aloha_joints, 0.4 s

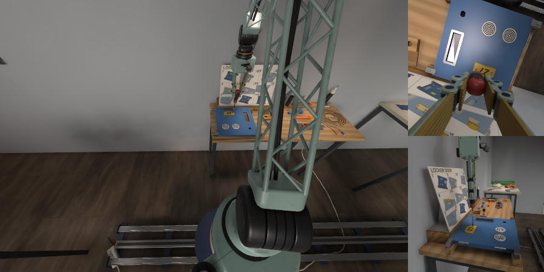R joints 33 36 100 -1 45 166, 675 -421 228, -2 0 -100, 30 95 -1, 31. Torso joints 149. Base. Camera 47 174 774, 56 -30 -77, -47 -88 0
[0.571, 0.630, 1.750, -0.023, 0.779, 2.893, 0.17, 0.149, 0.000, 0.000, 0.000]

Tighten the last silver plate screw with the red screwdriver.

[0.571, 0.618, 1.756, -0.023, 0.773, 2.601, 0.12, 0.149, 0.000, 0.000, 0.000]
